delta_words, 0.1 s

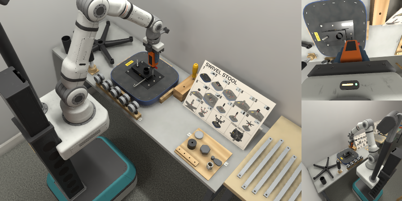R 15 1027 1098, 0 100 0, 70 0 -71, 42. Base. Camera 1965, 0 79 62, 100 0 0

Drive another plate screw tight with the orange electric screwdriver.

R left 23 down 11 near 23 tipaway 0 close 10 B500500500
